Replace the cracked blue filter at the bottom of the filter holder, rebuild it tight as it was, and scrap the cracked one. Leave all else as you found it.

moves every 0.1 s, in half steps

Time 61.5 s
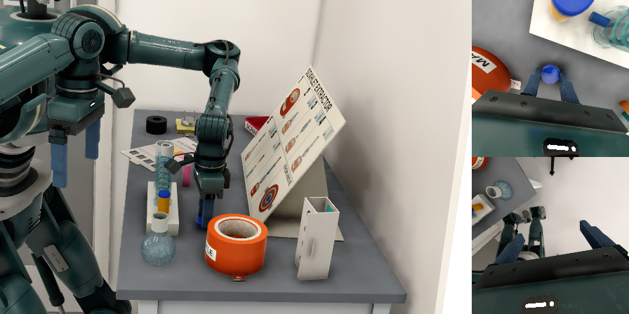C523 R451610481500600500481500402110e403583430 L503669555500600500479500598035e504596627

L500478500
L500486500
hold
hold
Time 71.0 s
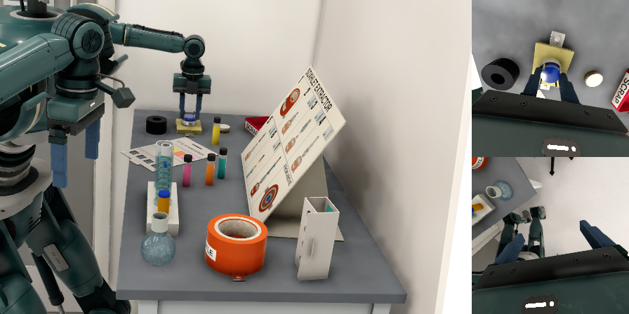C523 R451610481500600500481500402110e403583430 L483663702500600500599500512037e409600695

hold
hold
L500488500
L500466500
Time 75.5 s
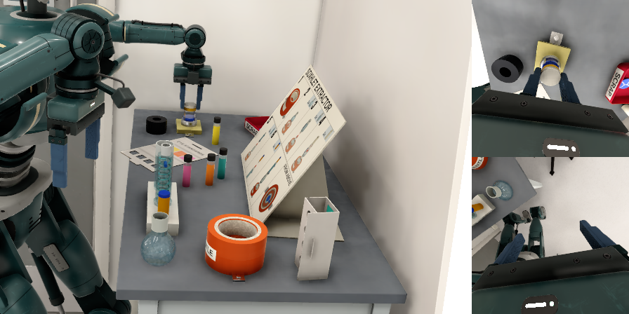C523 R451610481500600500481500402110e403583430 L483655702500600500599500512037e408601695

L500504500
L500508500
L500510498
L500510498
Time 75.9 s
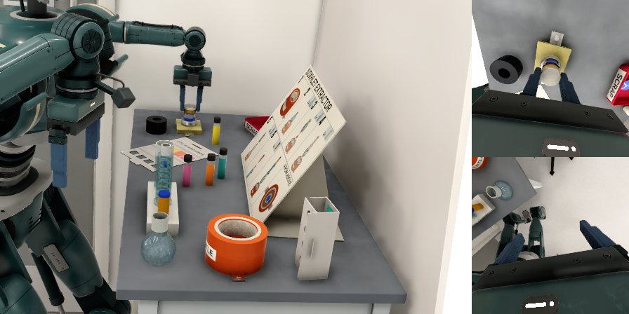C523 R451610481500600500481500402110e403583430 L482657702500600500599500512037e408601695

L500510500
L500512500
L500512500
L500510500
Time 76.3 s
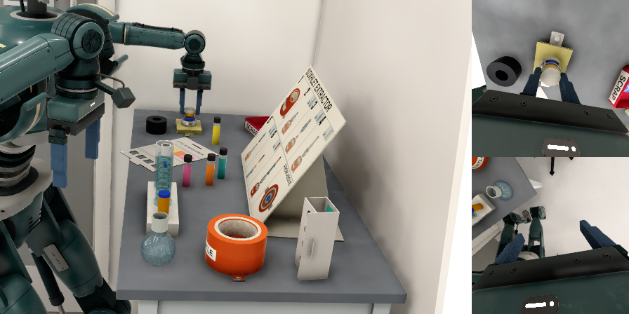C523 R451610481500600500481500402110e403583430 L482660702500600500599500512037e408601695

L500510500
L500510500
hold
hold
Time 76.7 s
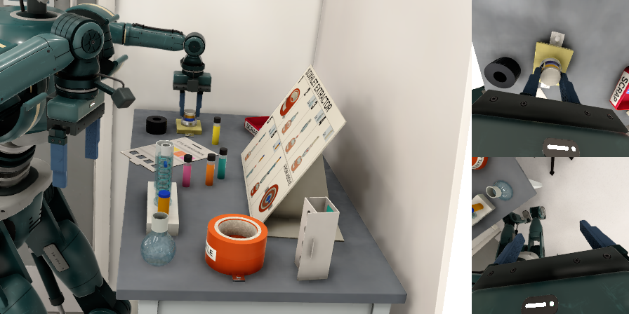C523 R451610481500600500481500402110e403583430 L483661702500600500599500512037e409601695

L500502500500500500512
hold
hold
hold
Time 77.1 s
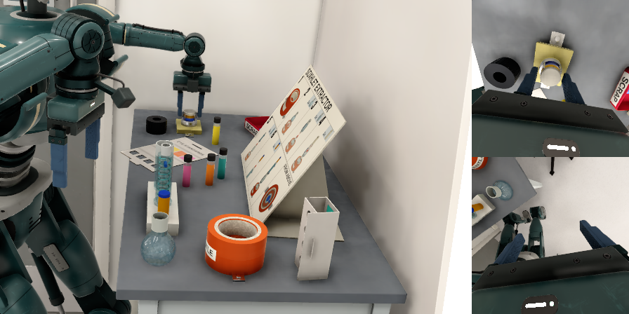C523 R451610481500600500481500402110e403583430 L482661702500600500599500512049e409601695

L500496500
L500476500e496504499
L494460499500496500505e490504498
L477466490500484500500e477504494
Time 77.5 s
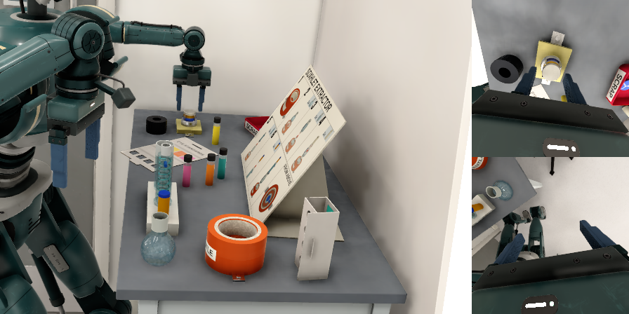C523 R451610481500600500481500402110e403583430 L482656702500600500599500515054e408601695

L461482481500472500507e464506488
L449492477500466500500e452512482
L446498474500464500508e447510479
L442502472500464502500e444514474
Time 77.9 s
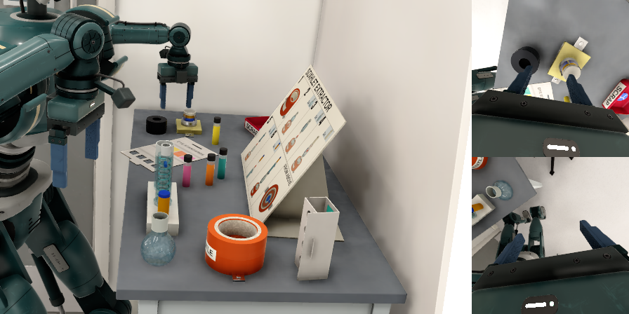C523 R451610481500600500481500402110e403583430 L470654696500600501592499539068e398603691

L442502472498464502506e444510472
L449506477498464500500e450510471
L457510480500468502500
L472516485500476502500
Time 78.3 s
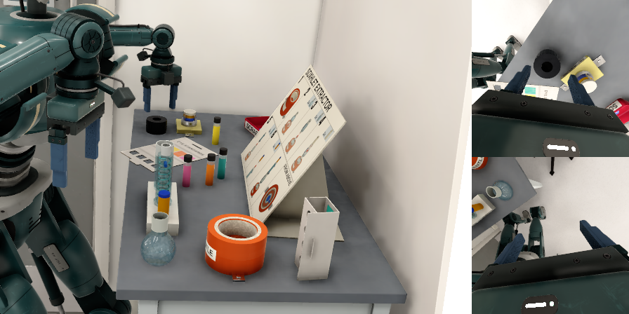C523 R451610481500600500481500402110e403583430 L460655691500600500579500561074e387605685

L485518493500484500500
L494510499500492500500
hold
hold
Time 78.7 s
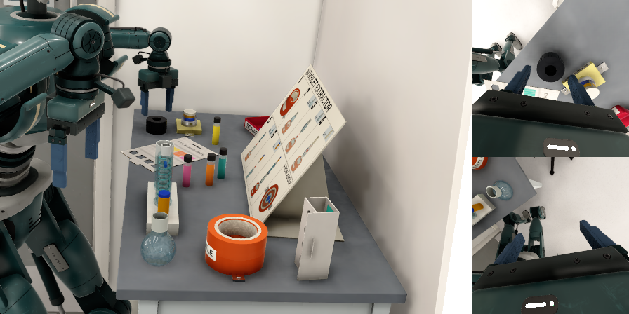C523 R451610481500600500481500402110e403583430 L459657691500600500576500565074e385606684

L502514498500500500497
L502530498
L502536498
L502534500e504508501
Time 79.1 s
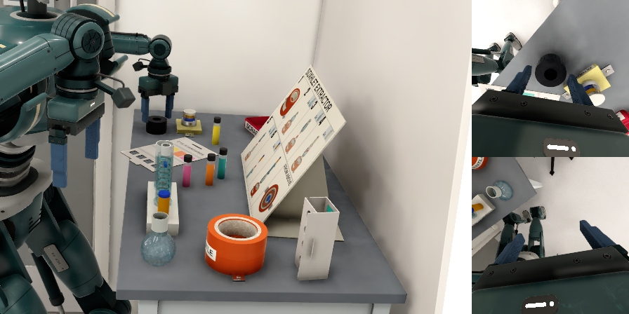C523 R451610481500600500481500402110e403583430 L459663691500600500576500565071e385606684

L500532500e502512498
L500526500
L500516500
hold
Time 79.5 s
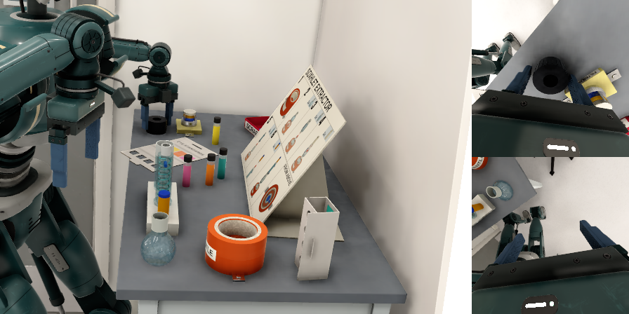C523 R451610481500600500481500402110e403583430 L459668691500600500576500565071e385608684

hold
L500500500500500500483
hold
hold
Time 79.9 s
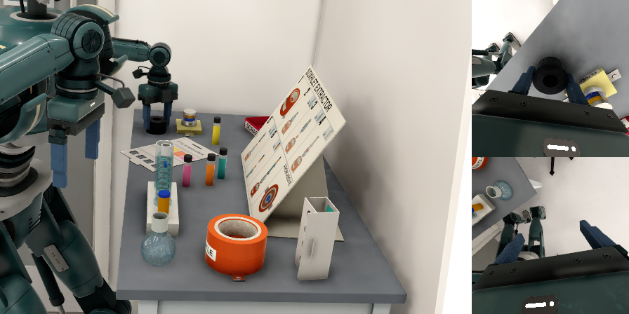C523 R451610481500600500481500402110e403583430 L459668691500600500576500565059e385608684

hold
L500498500
L500492500500500500493
L500482500
L500468500500500500504
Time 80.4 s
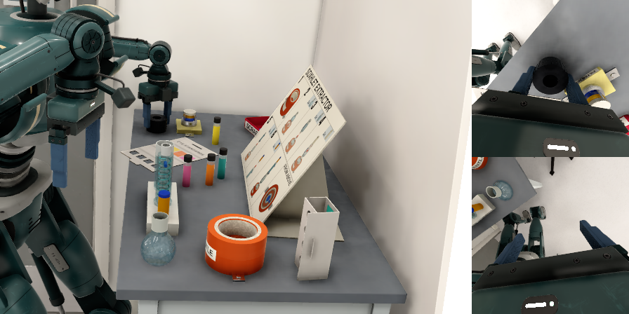C523 R451610481500600500481500402110e403583430 L459666691500600500576500565059e385607684

L500452500500498500500
L502424500500488500500
L511406504500474500500e514466515
L543426520500468502500e549466535
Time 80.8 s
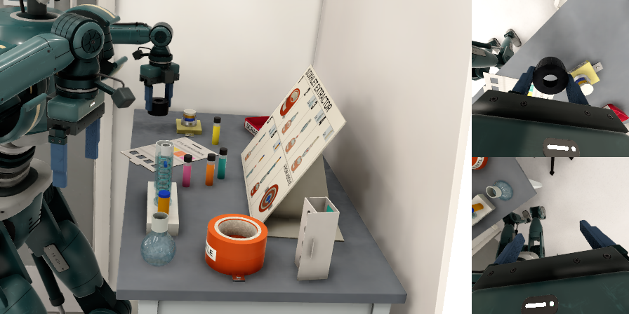C523 R451610481500600500481500402110e403583430 L460651691501600500569499573059e386603685

L577462537498466502500
L595490549498466500500
L594504546500466498500
L562520531502474500500
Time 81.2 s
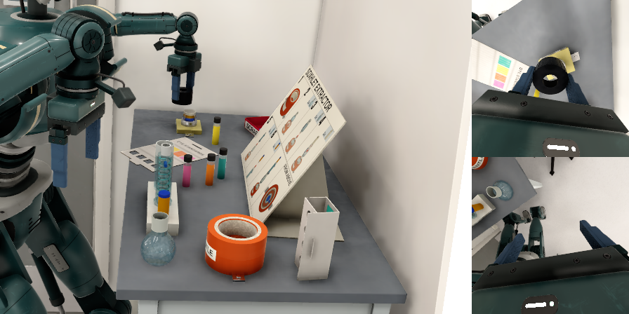C523 R451610481500600500481500402110e403583430 L478646700500600499548501588059e405598694

L530532515502484500500
L509524508502492498500
L502508502
hold
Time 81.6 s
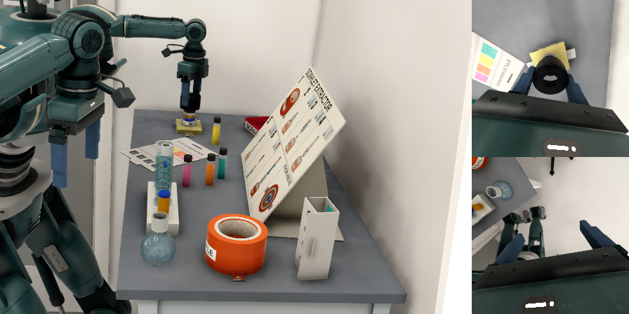C523 R451610481500600500481500402110e403583430 L482651702500600500541500591059e408597695

hold
hold
L500504500
L500510500e500506500
L500512500e500506500
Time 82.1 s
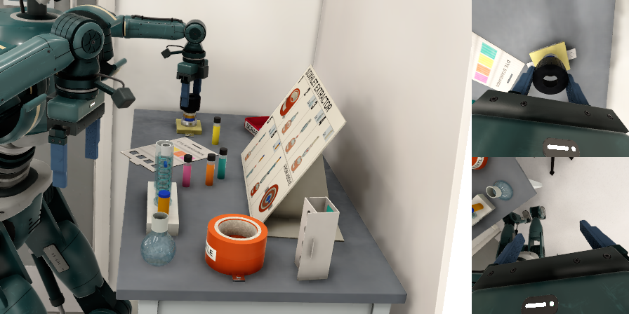C523 R451610481500600500481500402110e403583430 L482652702500600500541500591059e408598695

L502510500e500502500
L502510500e500500500
L500512500e500500500
L500512500e498500500
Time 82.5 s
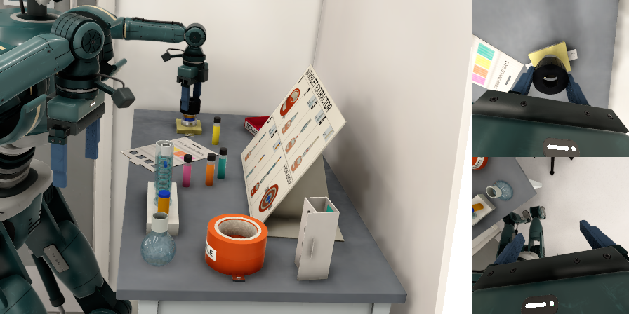C523 R451610481500600500481500402110e403583430 L483654702500600500541500591059e408598695

L500510500e498500500
L500510500e500502500
L500512500e500502500
L500512500e500500500
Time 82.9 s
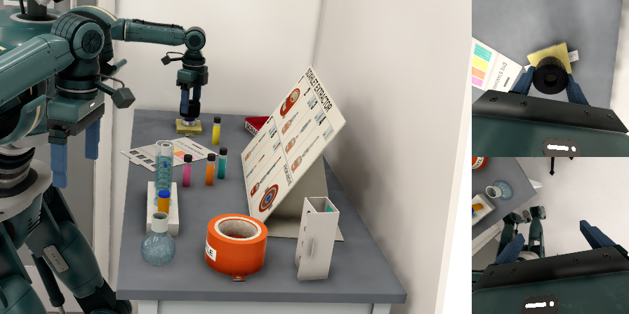C523 R451610481500600500481500402110e403583430 L483657702500600500541500591059e408598695

L500510500e500500500
L500510500e500500500
L500512500e500500500
L500512500e500500500
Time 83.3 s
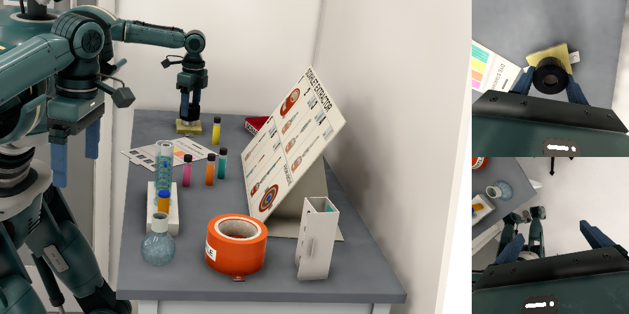C523 R451610481500600500481500402110e403583430 L483659702500600500541500591059e409598695

L500510500e500500500
L500506500e500500500
Le500500500
hold
hold
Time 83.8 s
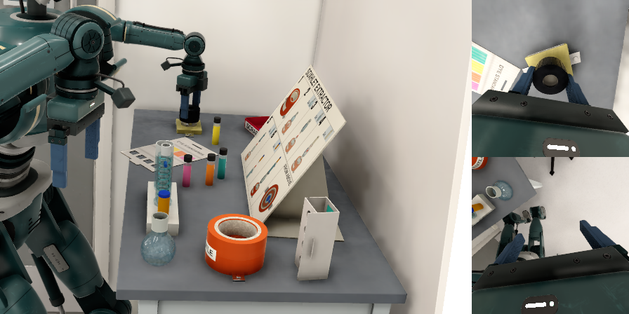C523 R451610481500600500481500402110e403583430 L483661702500600500541500591059e409598695

L500502500500520500500
L500502498500544500500
L500502498500572500500e500498500
L500502498500594500500
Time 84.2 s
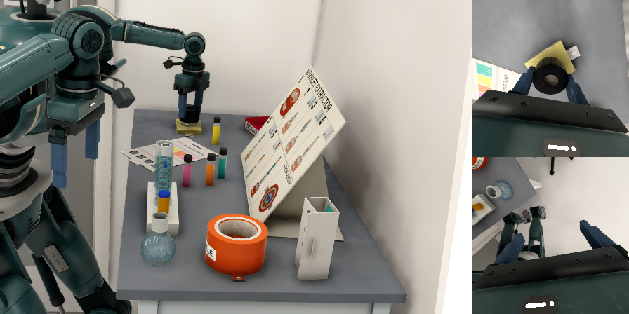C523 R451610481500600500481500402110e403583430 L483661702500600500567500574059e409598695

L500502498500604500500e500500500
L498502498500606498500
L498502498500606498500
L498502498500608498500e498498500
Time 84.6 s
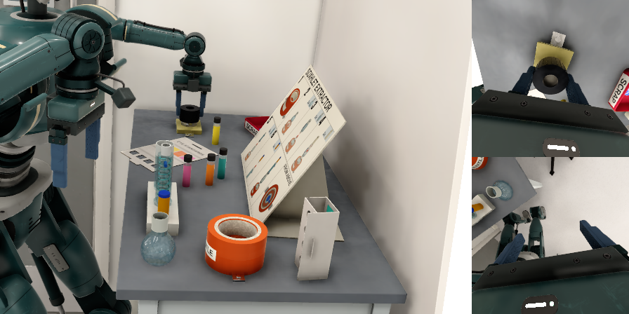C523 R451610481500600500481500402110e403583430 L482661702500600500600500504059e409597695

L498502498500606498500
L498502498500608498500
L498502500498606498500e494496499
L498502500498608498500
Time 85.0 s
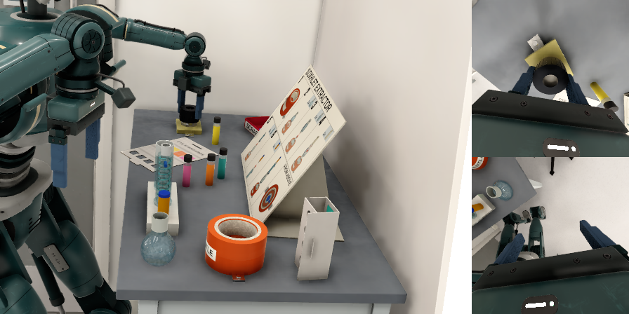C523 R451610481500600500481500402110e403583430 L482661702499600500573501432059e409596696

L498502500498608498500e492500499
L498502500498606498500
L498502500498606498500e492500499
L498502500498604498500
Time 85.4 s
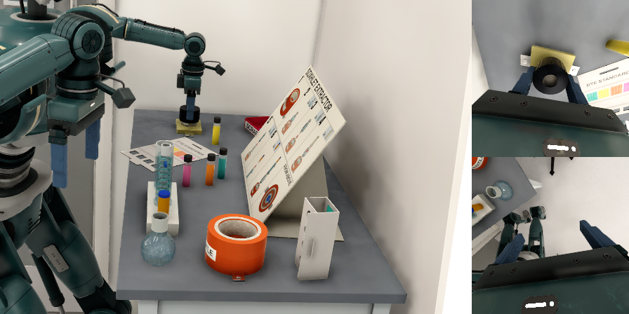C523 R451610481500600500481500402110e403583430 L482661702500600501501501400059e409595696

L498502502498606498500
L498502502498608500500e496498499
L498502502498606500500
L498502502498604500500e498500500
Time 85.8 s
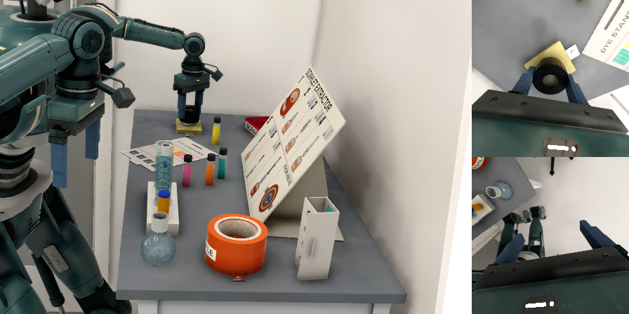C523 R451610481500600500481500402110e403583430 L482661702500600500429500430059e409595696

L500502502500606500500
L500502502500606500500e498498500
L500502502500606500500
L500502502500606500500e498498500
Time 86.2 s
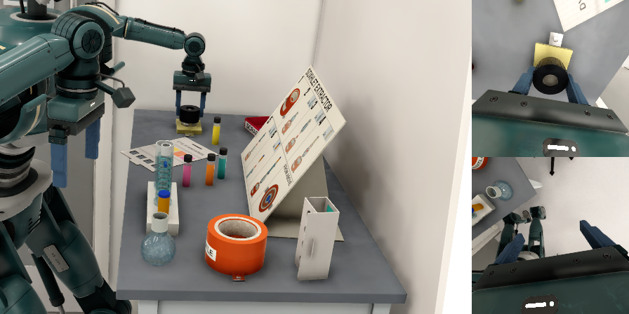C523 R451610481500600500481500402110e403583430 L482661703500600500400500503059e409594696

L500502502500604498500
L500502502500606498500e498498500
L502502500500608498500
L502502500498602498500e498500500
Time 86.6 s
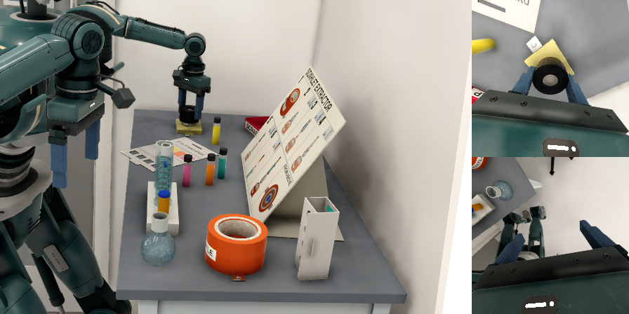C523 R451610481500600500481500402110e403583430 L482661702499600500432499573059e410593696

L502502500498582498500
L502502500498558498500
L502502500498530498500
hold
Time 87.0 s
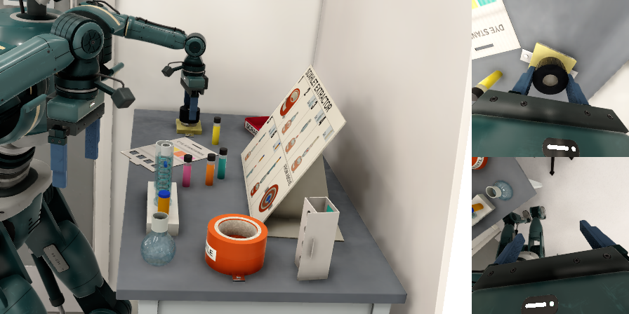C523 R451610481500600500481500402110e403583430 L482661702499600500471499596059e410593696

hold
L500502500498478498510
L498502500498454498508e494508497
L498502500498426500500
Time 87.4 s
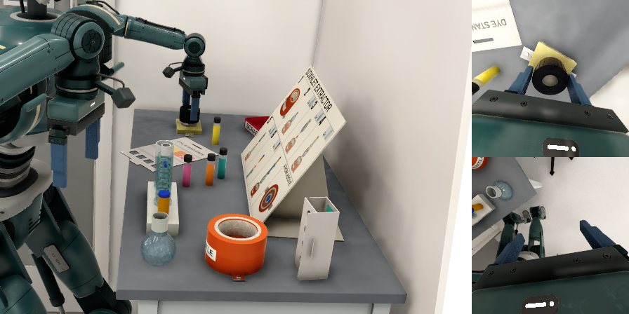C523 R451610481500600500481500402110e403583430 L482661703500600500456500590067e409594696

L500500498500402500500
L500500500500392500500e500506500
L502500500500392500500
L500500500498390500500
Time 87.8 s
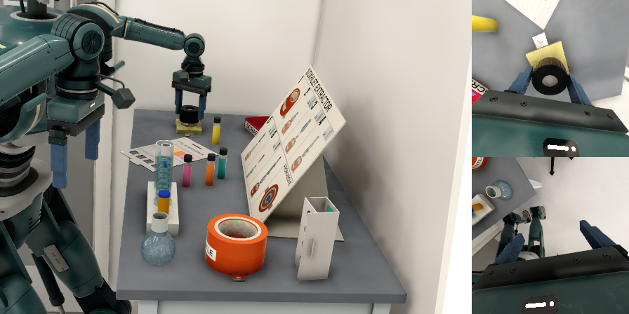C523 R451610481500600500481500402110e403583430 L482662703500600500406500534067e409594696

L500500498500390502500e500504500
L500500500500390502500
L500500500500392500500
L500500500500392500500e496502499
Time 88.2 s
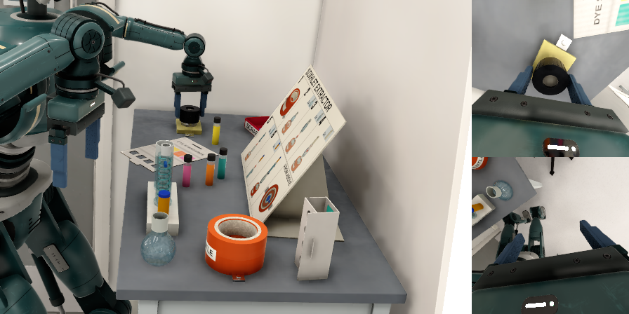C523 R451610481500600500481500402110e403583430 L482662702500600500411500454067e409594696

L500500500500392500500
L500500500498392502500e498506500
L500498500498392502500
L500500500500392502500e498504500
